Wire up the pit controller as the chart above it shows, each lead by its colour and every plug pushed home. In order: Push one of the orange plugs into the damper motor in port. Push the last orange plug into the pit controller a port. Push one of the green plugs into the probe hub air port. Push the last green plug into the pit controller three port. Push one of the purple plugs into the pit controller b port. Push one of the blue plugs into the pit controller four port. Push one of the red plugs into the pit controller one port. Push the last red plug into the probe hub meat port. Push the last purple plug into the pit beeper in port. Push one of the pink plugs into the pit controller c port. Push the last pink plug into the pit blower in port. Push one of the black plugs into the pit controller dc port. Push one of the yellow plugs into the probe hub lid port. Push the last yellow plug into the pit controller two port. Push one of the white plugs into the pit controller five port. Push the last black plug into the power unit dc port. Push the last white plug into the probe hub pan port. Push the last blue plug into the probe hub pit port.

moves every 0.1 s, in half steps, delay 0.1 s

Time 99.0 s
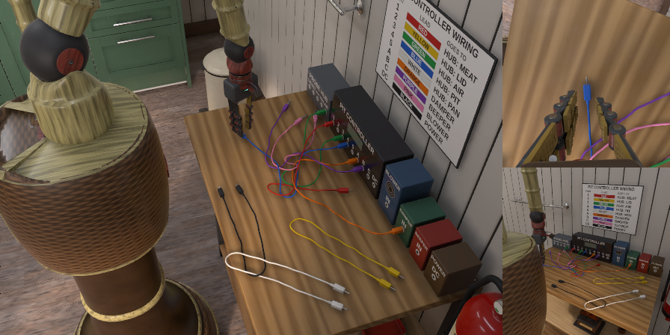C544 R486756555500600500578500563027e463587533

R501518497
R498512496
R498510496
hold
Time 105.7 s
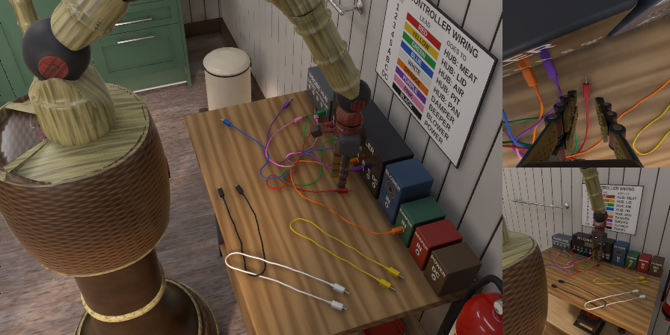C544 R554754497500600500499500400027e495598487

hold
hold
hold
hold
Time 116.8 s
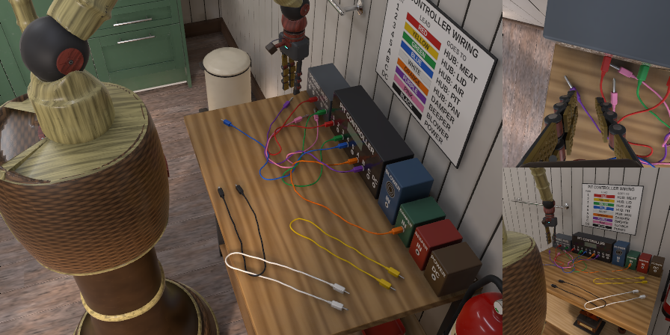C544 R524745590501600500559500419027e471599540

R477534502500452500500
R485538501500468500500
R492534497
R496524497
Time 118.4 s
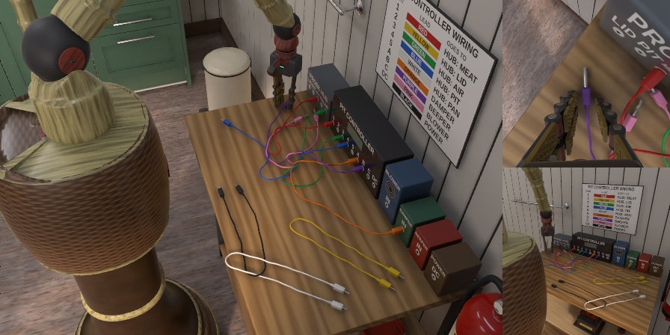C544 R520762592500600500585500448027e472611544

hold
hold
hold
hold
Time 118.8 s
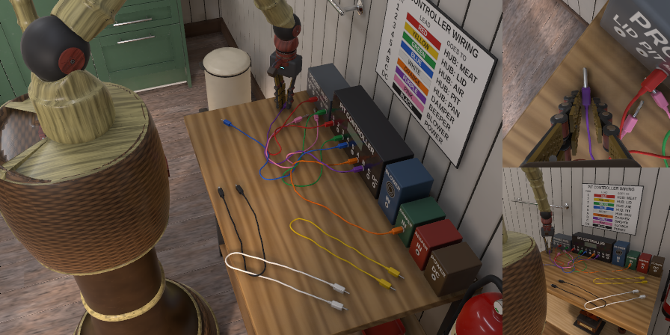C544 R520762592500600500585500448012e472611544

hold
hold
hold
R499492498
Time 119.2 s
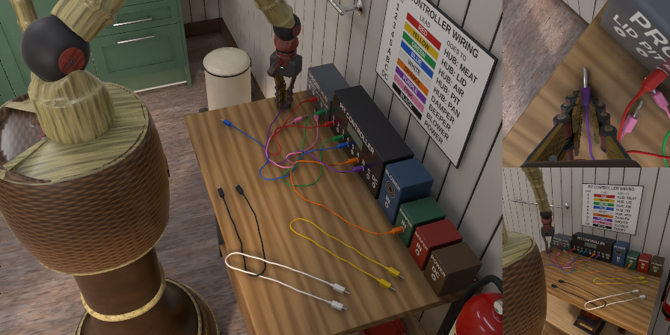C544 R520762592500600500585500448011e472611544

R499474498
R496448495
R482420484502502499500
R461406470500504500500
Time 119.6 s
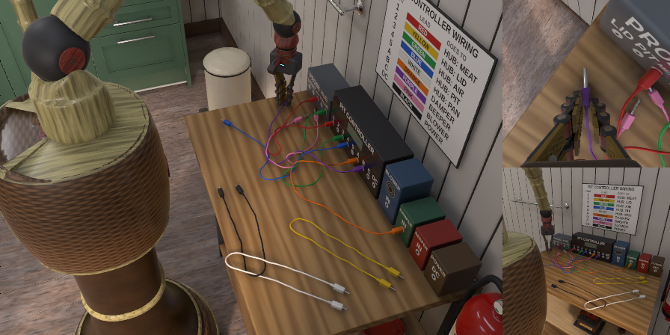C544 R520758592500600500585500448011e471608544

R431418448500506500500
R408438431498506501500
R393464418499506503500
R393474418499506503500
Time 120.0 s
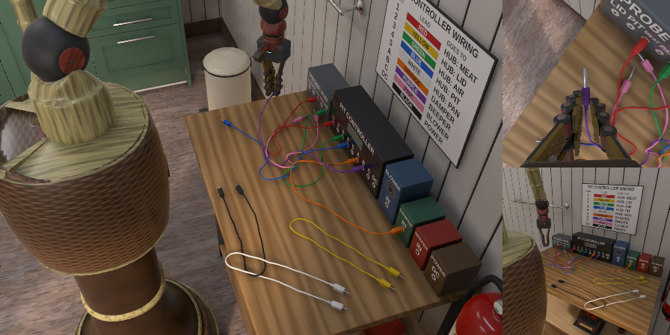C544 R508743583501600501584499445011e464588538

R390480417497508504500
R390480417498508501500
R389478415498508501500
R388478413499508503500
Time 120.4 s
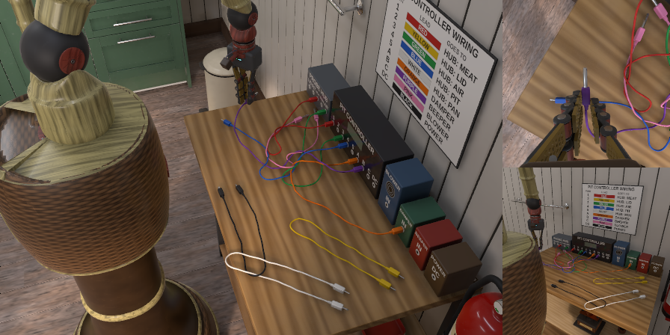C544 R487738567501600501581499441011e454575532

R396478410499510503500
R407480402499510503500
R434484388499510503500
R465488375498510501500
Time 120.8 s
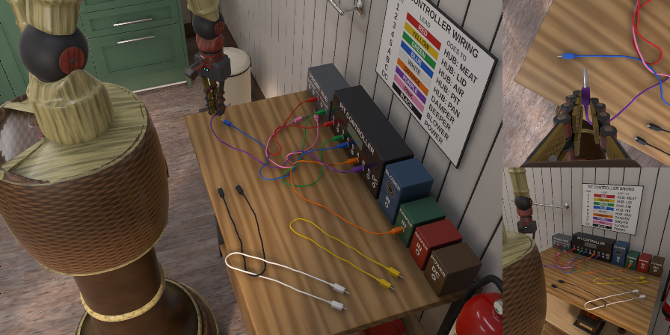C544 R466735549501600501577500436011e445565525

R501492367498512501500
R525496366498512501500
R541496368498512501500
R544498369498512501500
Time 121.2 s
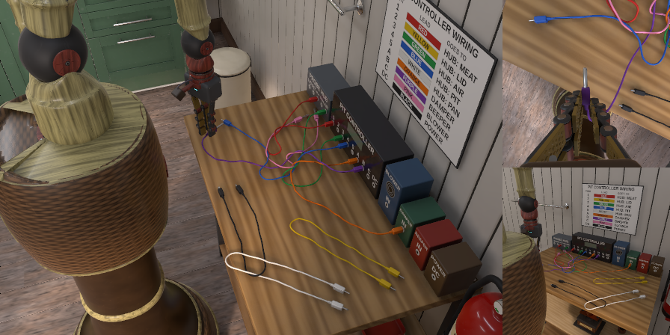C544 R464733524501600501572500430011e450561512

R545496370500512500500
R543496371500512500500
R542494369500512500500
R543492367500512500500
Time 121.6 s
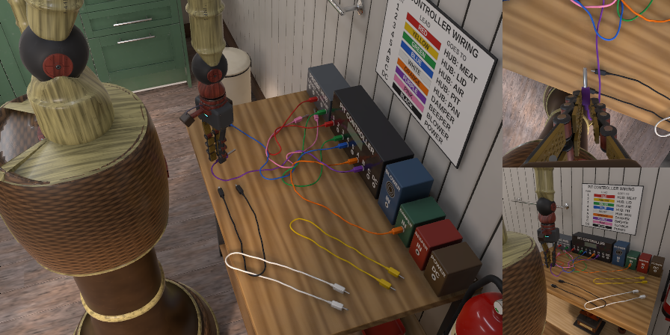C544 R472734497501600500566500425011e464561494

R541490366500512500500
R541488361500514500500
R542488345500514500500
R544486327500516500500
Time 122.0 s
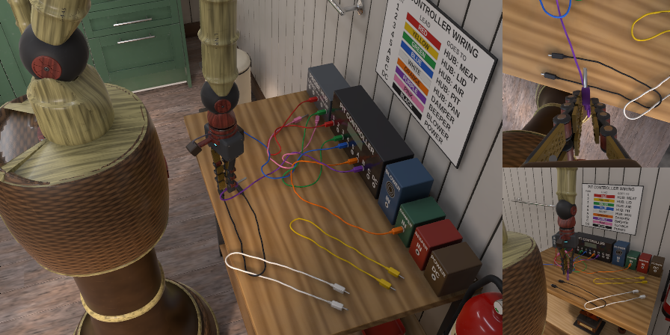C544 R479733471501600501559500419011e473560470

R538488342497514499500
R531488379497510499500
R526484419497506499500
R519484442498504501500
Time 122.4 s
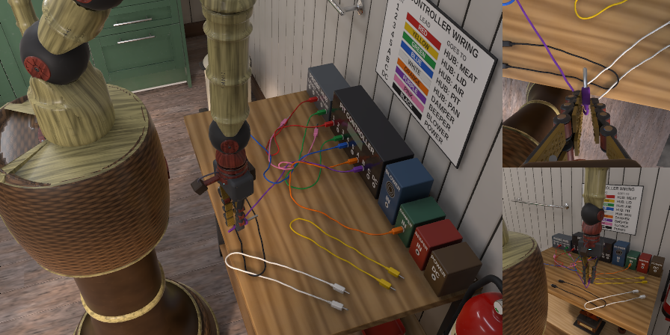C544 R485733442501600501551501414011e476560444

R516488459
R510494471501502502500
R507494481
hold
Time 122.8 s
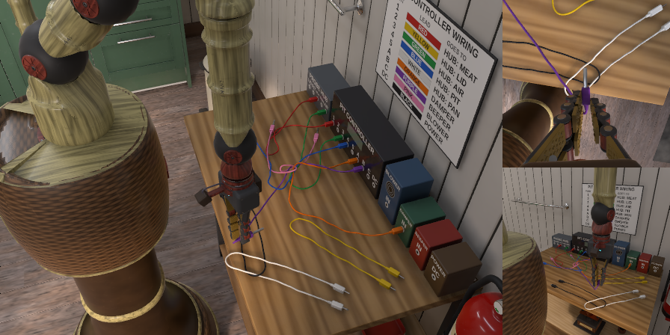C544 R488732433501600499549499413011e475559438

hold
hold
hold
hold
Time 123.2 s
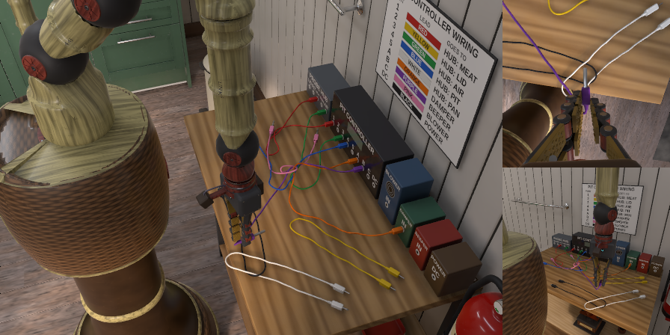C544 R488731432500600499549499413011e475559438

hold
hold
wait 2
R497496504
hold
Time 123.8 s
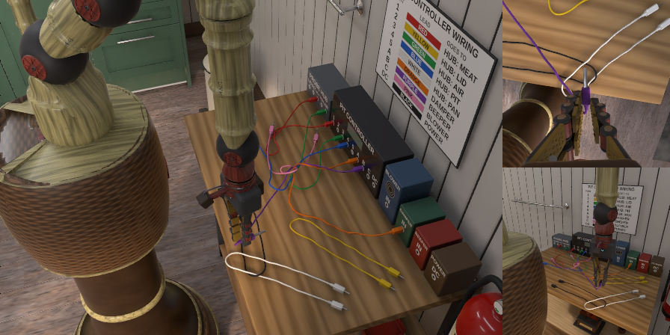C544 R489732432500600499549499413011e475559438

hold
hold
R497496499
R497496495
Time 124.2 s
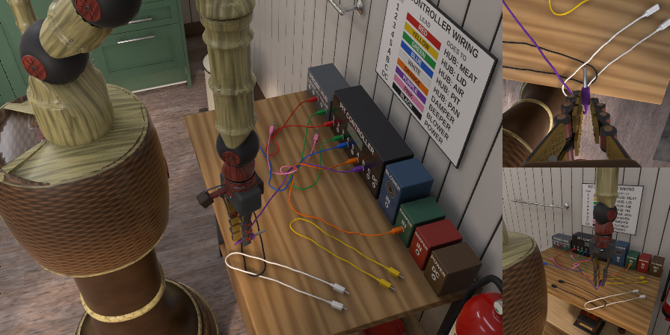C544 R488732432500600499549499413011e475559438

R500496491502502499500
R501496488
R499496489
R499496489
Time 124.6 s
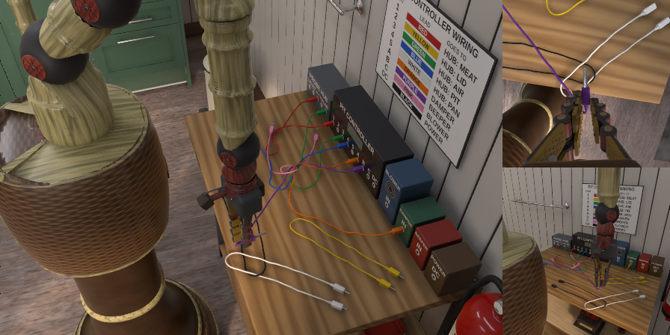C544 R489731431500600500548500412011e474559436

R499498489
R498498487499502498500
R497498488
R499496489
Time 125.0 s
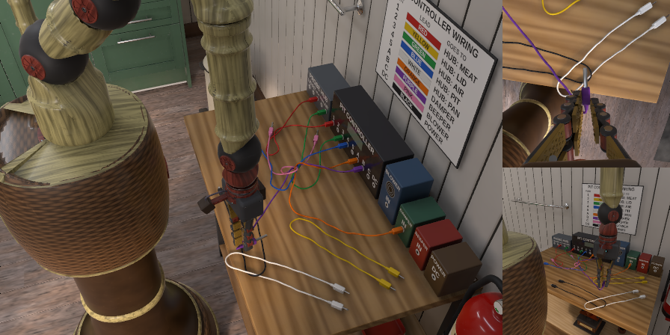C544 R490731428501600500548500412011e474559435

R500498491500500500500
R502498490
R501498488500502500500
R501496488
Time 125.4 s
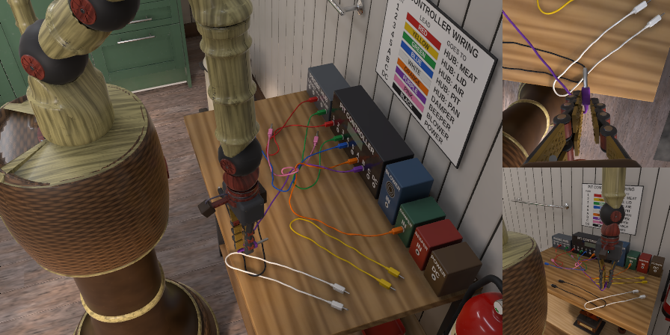C544 R490731426501600500547500412011e473559433

R499498489
R499498489
R502498490
R502496490500502500500
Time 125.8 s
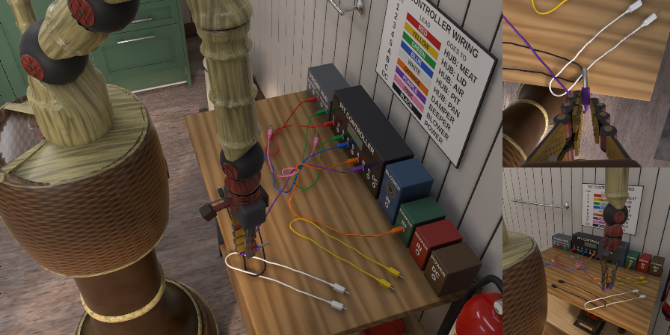C544 R491731423501600500547500412011e473560432

R502496490
R501496488
R501496488
R502496490
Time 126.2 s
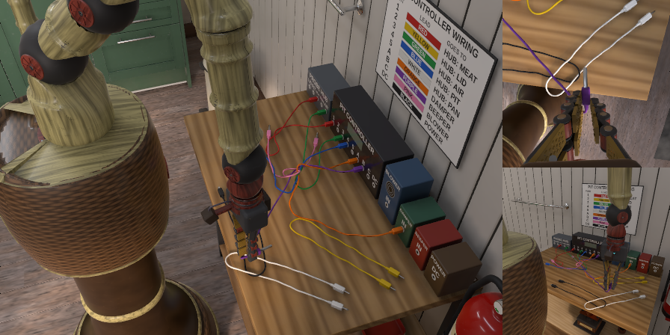C544 R492731421501600500546500411011e472560431

R502498490
R504498489499502498500
R503496488
R503496488
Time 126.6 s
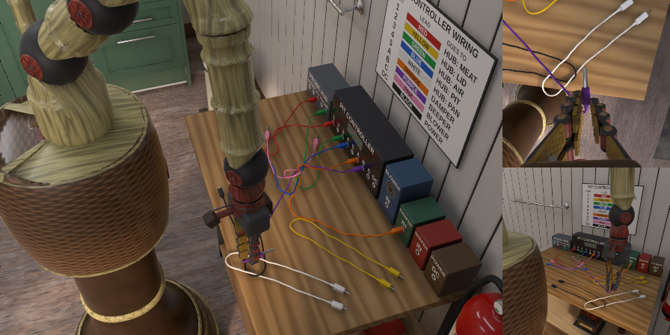C544 R493732419501600501545500411011e472560429

R501496488
R502496490
R502496490500502500500
R502498490
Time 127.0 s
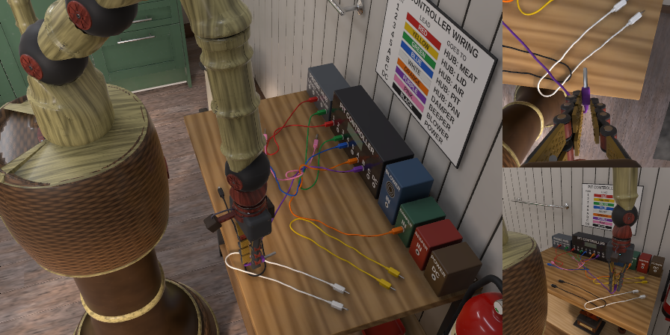C544 R494731416501600500545500411011e472561428

R502498490
R501496493
hold
R496496500
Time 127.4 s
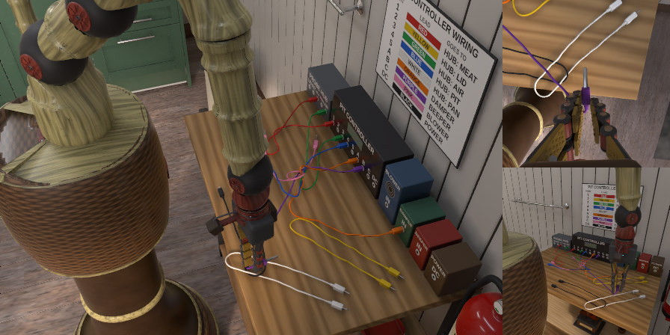C544 R495731415501600501544500410011e471561427

hold
hold
hold
R510498498
R524502495500502500500
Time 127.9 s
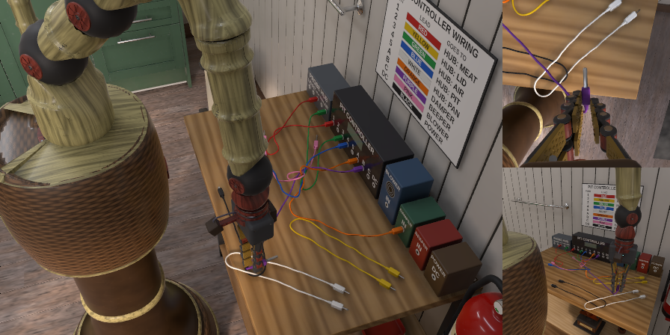C544 R495731414501600501544500410011e471561427

R545504492500504500500
R560508491500506500500
R581510497498506501500
R594514511500506500500
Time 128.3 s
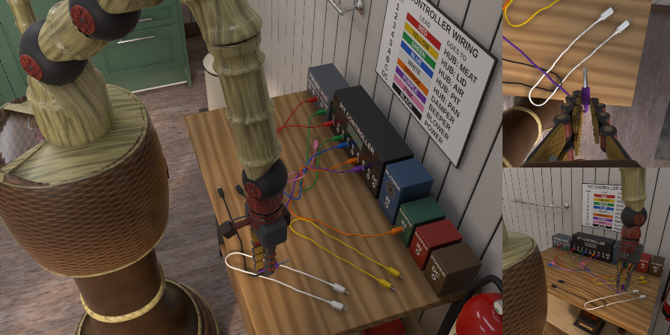C544 R503733413501600501542500409011e475564428

R609516526499508498500
R619518537499508498500
R625520540499508498500
R628520541501508497500
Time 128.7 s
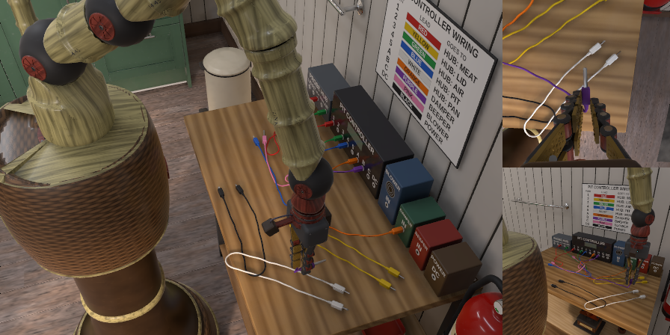C544 R525737417500600500537500407011e484572434

R625522540500508496500
R624522539500506496500
R618528539501506497500
R612532536501506497500
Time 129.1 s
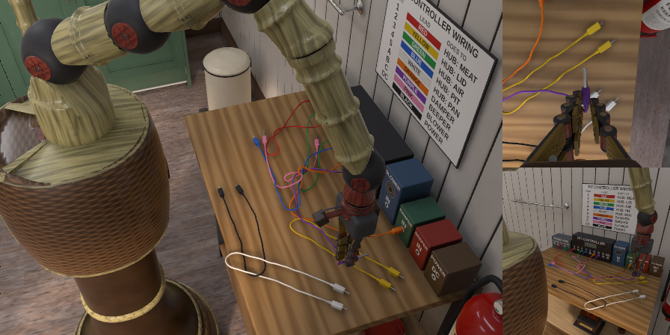C544 R551742425500600500532500405011e495585441

R594538531
R579536527
R558532519
R542524513
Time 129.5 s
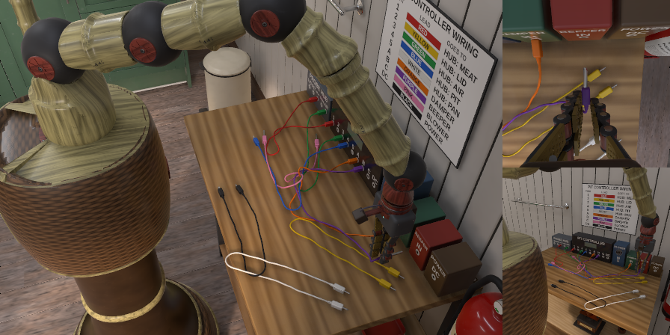C544 R571750431500600500530500405011e503601446

R521516508
R511508504
hold
hold
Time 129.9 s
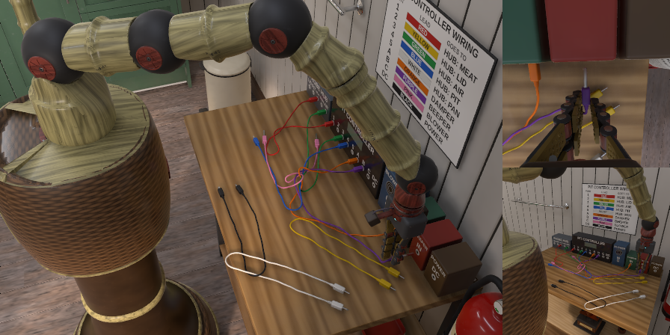C544 R578754433501600500530500405011e505608448

hold
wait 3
R499496503
R502496504
R506494504498500501500
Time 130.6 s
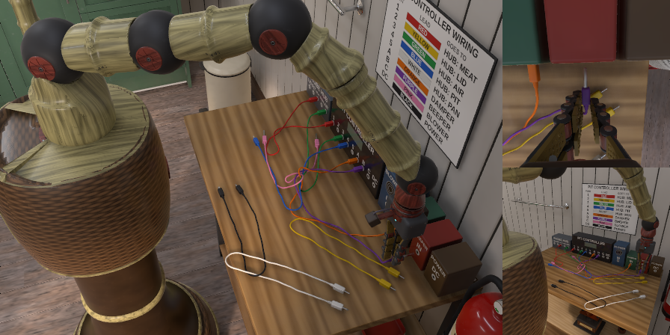C544 R578754433501600500530500405011e505609448

R509494505499498503500
R510494506
R510496506
R509496505
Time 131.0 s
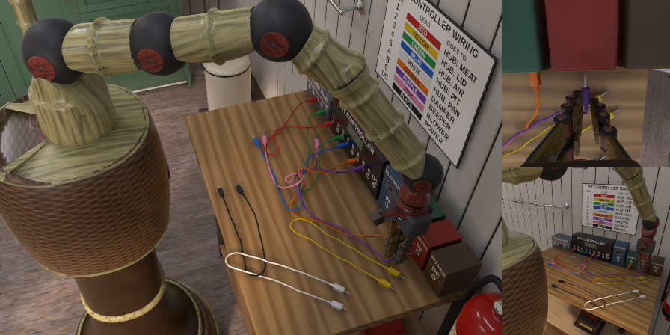C544 R580754434500600500531500405011e506611449

R507496506
R509496505
R509496505
R509496505
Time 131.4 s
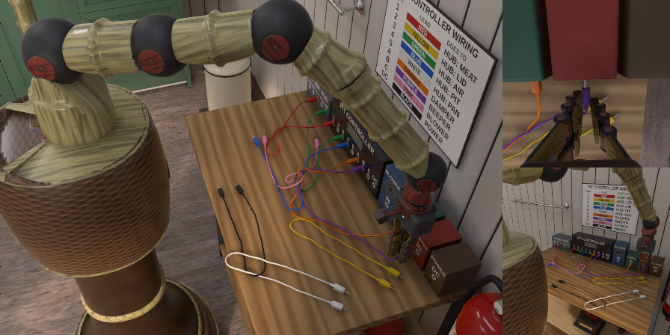C544 R582754435500600500531500405011e506612449

R512496506
R513496505
R513496505
R512496506
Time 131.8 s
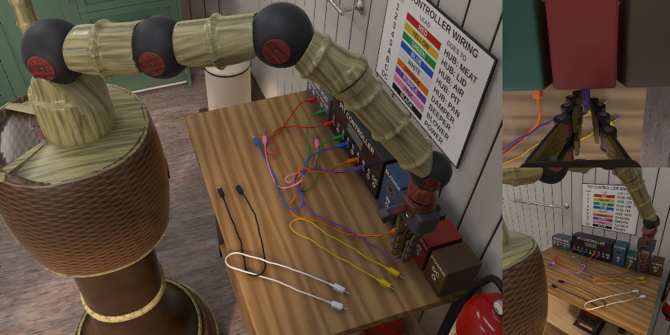C544 R584754435499600500531500405011e507615450

R514496507
R517496508
R520496506
R519496507
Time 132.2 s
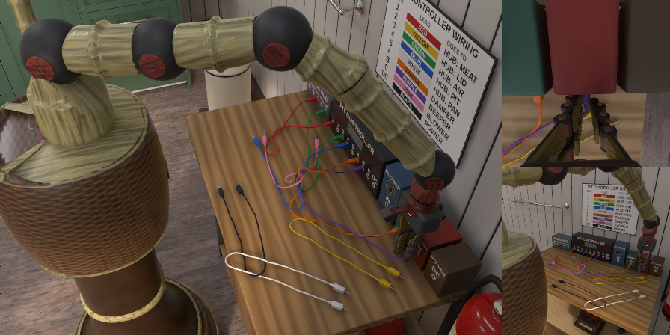C544 R586754436499600500531500405011e507617450

R517496508
R517496508
R521496508
R498496501499500498500
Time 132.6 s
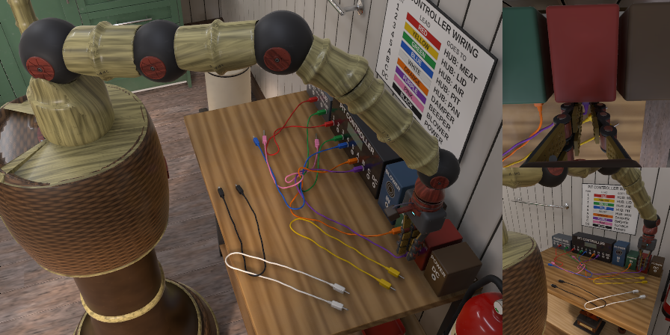C544 R587754436498600500531500405011e508619451

R498496501500500496500
hold
hold
hold
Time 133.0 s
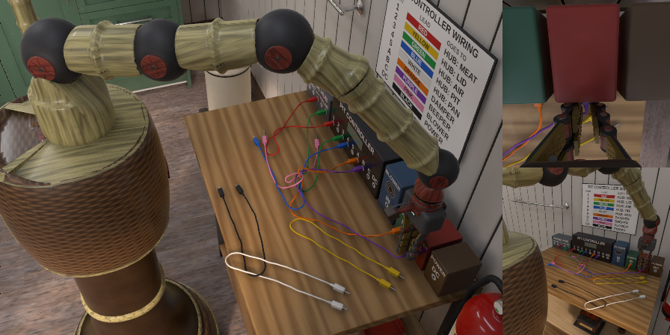C544 R587754436499600500531500405011e508618451

hold
R496494502500500496500
R494494501
R493494499
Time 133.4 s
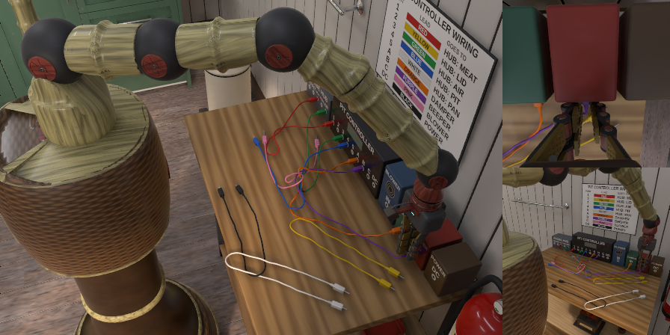C544 R587754436500600500531500405011e507617451

hold
hold
R493494499500500500514
R494494501500500500510
hold
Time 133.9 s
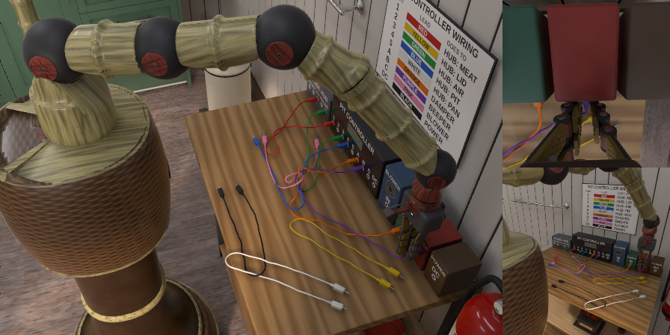C544 R587754436500600500531500405011e507616451

hold
hold
R496496500
hold
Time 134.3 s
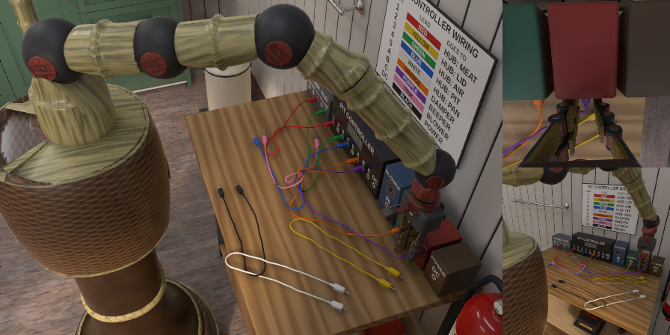C544 R586754436500600500531500405021e507615451

hold
R494486501
R485466501
R474450519500500500503
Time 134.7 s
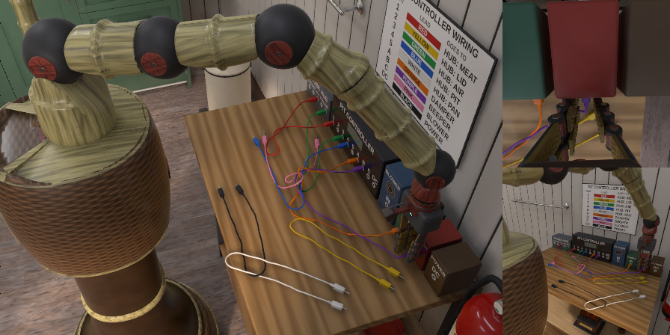C544 R586753436500600500531500405021e507615451

R459450553500496500500
R450462590500490500500
R449478613500480500500
R450490623501472502500
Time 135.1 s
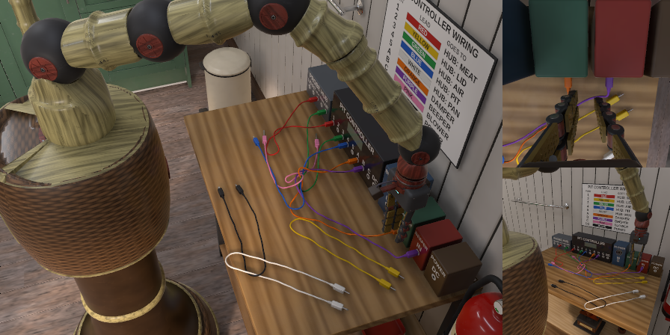C544 R578745448501600500535499406024e505601456

R450496623501464502500
R452496622501460502500
R451496621501454502500
R452494622501452502500
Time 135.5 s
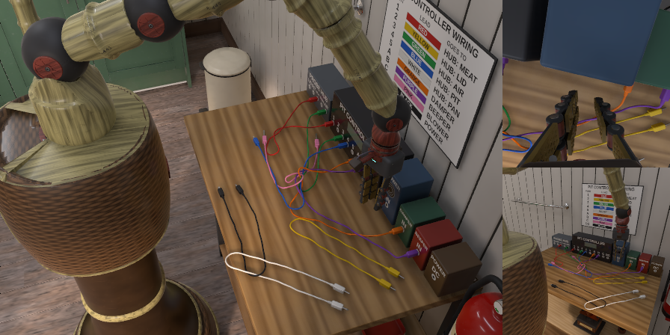C544 R569745472500600500557499418024e503593470

R450496623500450500500
R451496625500448500500
R450498623501448502500
R452496622503450501500
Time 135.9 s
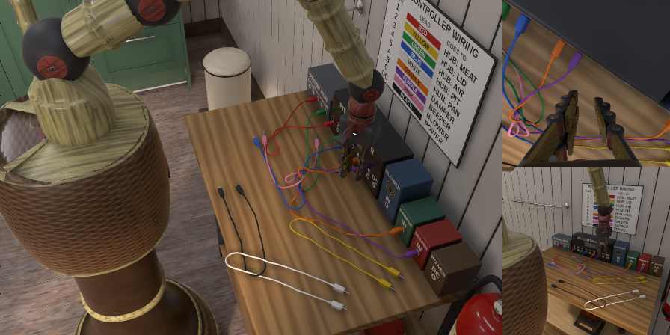C544 R559744497500600499582499443024e500589486

R451496621503452501500
R451496621503454501500
R451498621501456502500
R455504614500464500500
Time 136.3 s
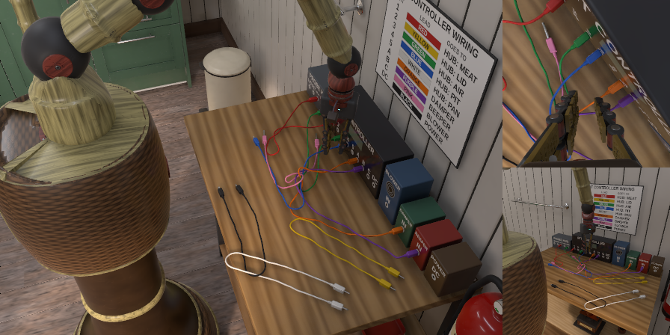C544 R549744522500600499596500473024e496587502

R459512606502470499500
R466526582503480501500
R478540552503486501500
R487546524
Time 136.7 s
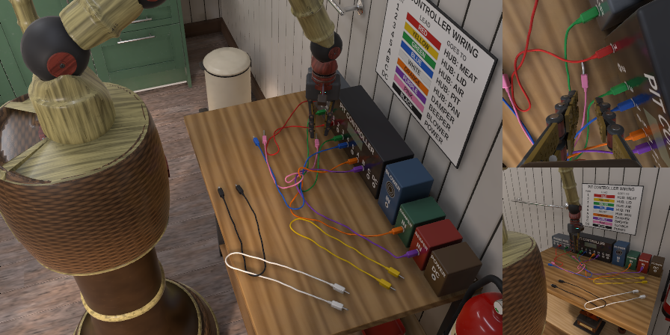C544 R542748542500600499600500492024e491589516

R496536506
R499520498
R498506496
hold
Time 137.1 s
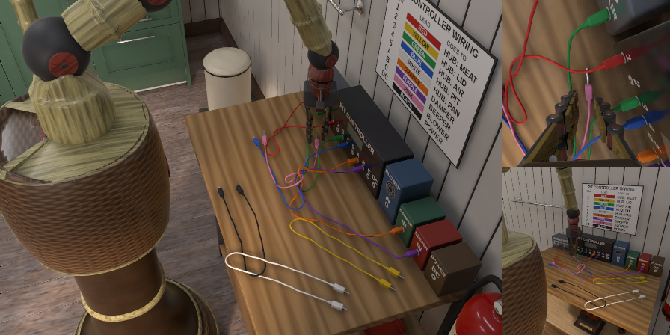C544 R541755544500600500600500494024e492596519

hold
hold
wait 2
R500496496
R501496493
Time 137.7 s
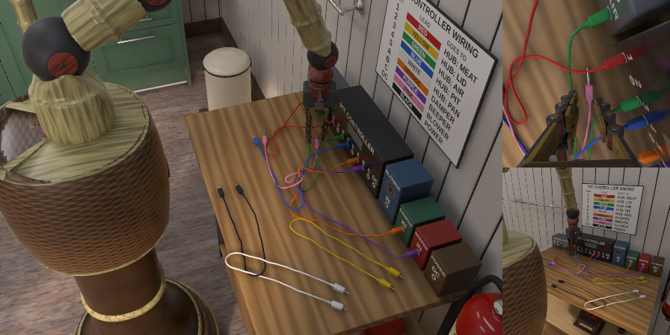C544 R541756544500600500600500494024e492596519

hold
hold
hold
R497498499500500500493
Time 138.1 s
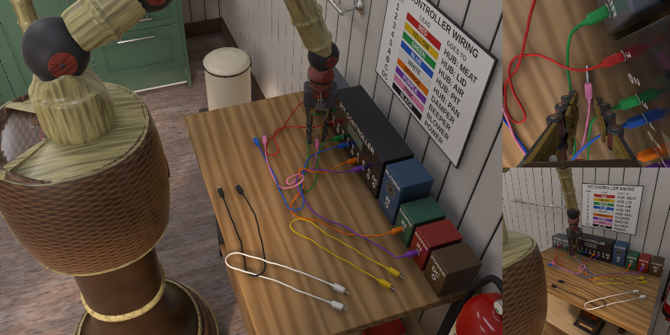C544 R541756543500600500600500494024e493596519

hold
hold
hold
hold
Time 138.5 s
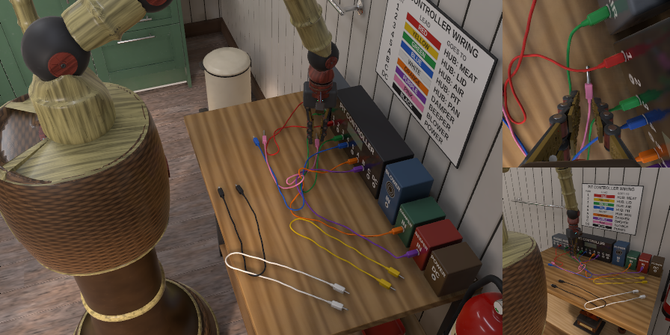C544 R541756543500600500600500494017e493596519

R501500497
R501504497500498500500
R501508497
R501508497
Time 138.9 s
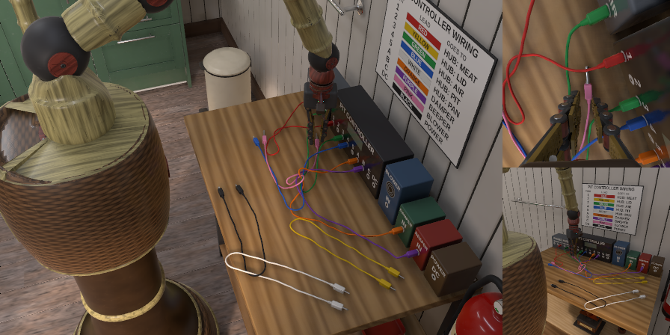C544 R541757543500600500600500495017e493597519

R504508498500498500500
R504508498
R501508497
R498508496
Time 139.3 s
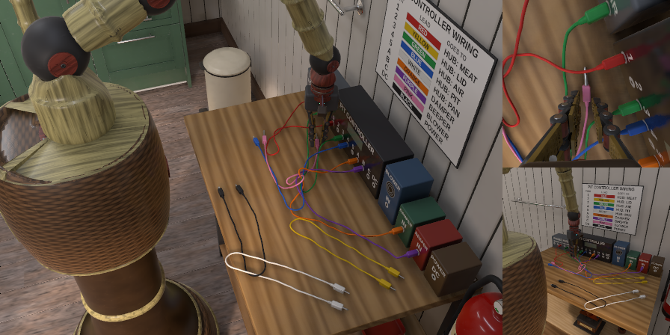C544 R542759543500600499600500496017e494599519

R498508496
R499510498
R499510498
R497506499
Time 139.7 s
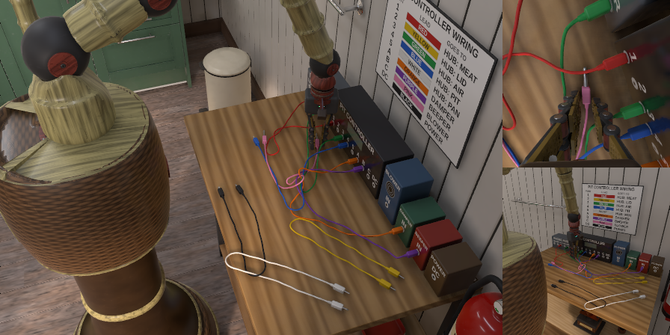C544 R542762543500600499600500496017e494601519

hold
hold
R499496498502500499482
hold
hold
